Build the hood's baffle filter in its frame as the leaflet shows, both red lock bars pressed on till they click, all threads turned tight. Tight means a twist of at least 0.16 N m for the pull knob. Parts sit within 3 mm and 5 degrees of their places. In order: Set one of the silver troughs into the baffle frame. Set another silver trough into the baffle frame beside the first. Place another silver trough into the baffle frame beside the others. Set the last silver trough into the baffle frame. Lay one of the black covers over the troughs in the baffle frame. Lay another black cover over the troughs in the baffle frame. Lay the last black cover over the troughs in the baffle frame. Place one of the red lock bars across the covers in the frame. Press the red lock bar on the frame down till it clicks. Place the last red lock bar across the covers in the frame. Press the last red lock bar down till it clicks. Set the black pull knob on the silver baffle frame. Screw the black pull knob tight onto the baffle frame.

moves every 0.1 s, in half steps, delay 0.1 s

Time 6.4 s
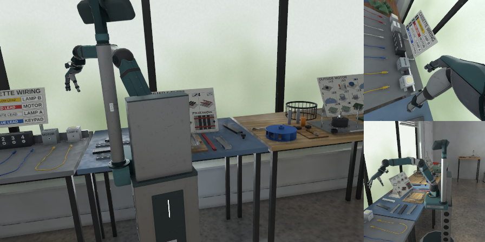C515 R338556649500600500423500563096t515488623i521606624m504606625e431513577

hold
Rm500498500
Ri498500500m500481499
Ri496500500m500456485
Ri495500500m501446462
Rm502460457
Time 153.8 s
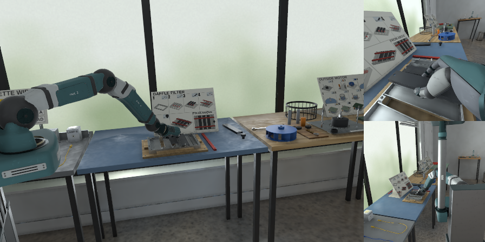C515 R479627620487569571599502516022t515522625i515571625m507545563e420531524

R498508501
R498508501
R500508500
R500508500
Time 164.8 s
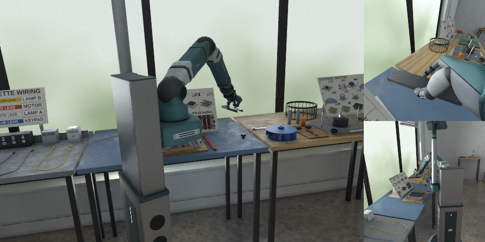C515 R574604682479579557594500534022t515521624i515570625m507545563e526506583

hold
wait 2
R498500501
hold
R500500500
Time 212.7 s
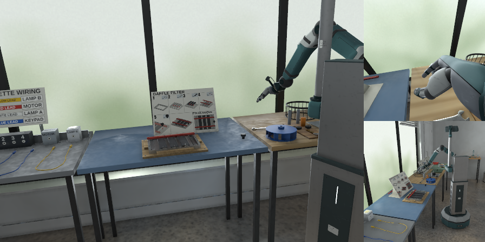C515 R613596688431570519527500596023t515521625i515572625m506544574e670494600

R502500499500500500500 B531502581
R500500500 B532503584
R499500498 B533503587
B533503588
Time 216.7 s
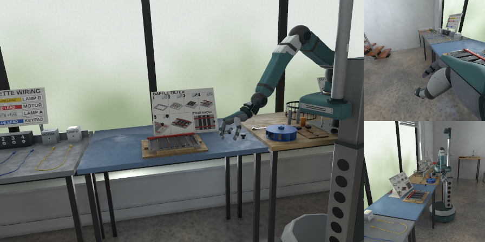C515 R545605538476570433406500534023t515521625i515572625m506544574e637504589

R501542502e500544500
R501544502e500544500
R500542500e500542500
R500534500e504538502
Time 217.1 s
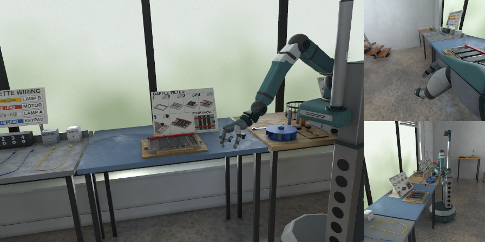C515 R545615539476570433406500534023t515521625i515572625m506544574e637513589

R500518500e507524502
hold
hold
hold
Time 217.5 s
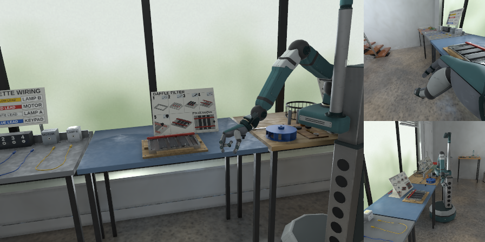C515 R545618538476570433406500534023t515521625i515572625m506544574e638516589

hold
R506500523500504500500
R511500552500506500500
R517498581500510500500
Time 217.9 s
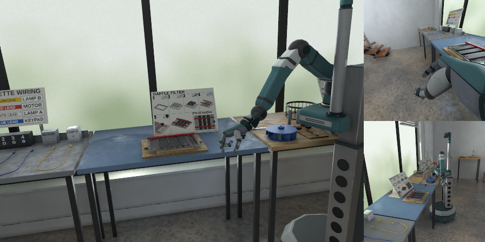C515 R546618541475570433407500536023t515521625i515572625m506544574e638514591

R519500597502514499500
R520500607502516499500
R522500611502516499500
R522502613502518499500
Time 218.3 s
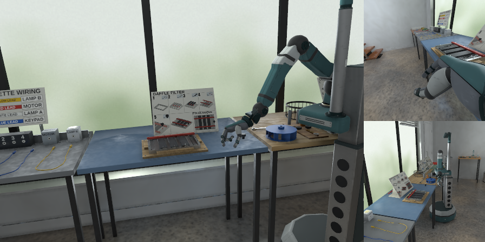C515 R550618561468570436411500545023t515521625i515572625m506544574e640509599

R522500613502518499500
R523502615502518499500
R523500615502520499500
R522500613502520499500
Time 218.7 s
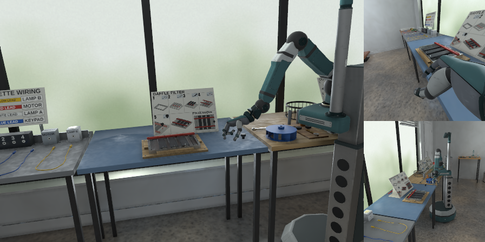C515 R555618584461571442417500556023t515521625i515572625m506544574e642505608

R522500613502520499500
R520500615502522499500
R522500616502522499500
R523502615502522499500
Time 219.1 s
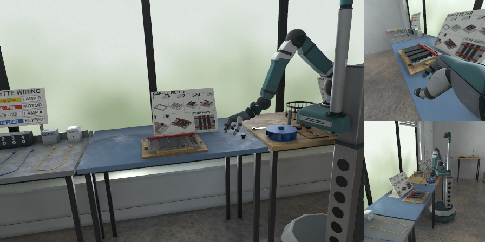C515 R559618607453572449427501568023t515521625i515572625m506544574e645503617

R523502615502522499500
R522500616503522497500
R522500616503522497500
R523500615502524499500
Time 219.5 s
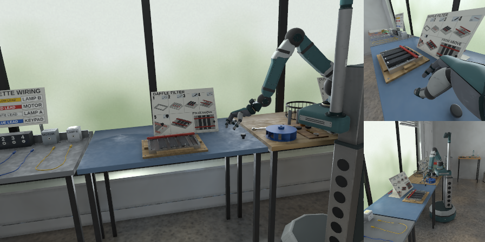C515 R563618630447573458438500578023t515521625i515572625m506544574e647501626

R523502615502524499500
R522502616502524499500
R520502617502524499500
R517504617500524500500
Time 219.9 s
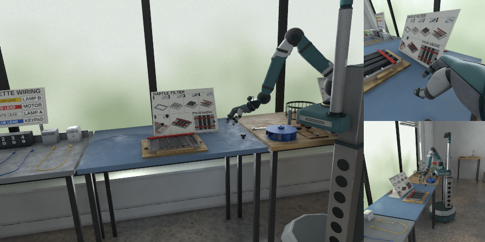C515 R567618653441574467452500588023t515521625i515572625m506544574e649502635

R512506616500522500500
R509506616501522502500
R507508617501522502500
R507510617500522503500
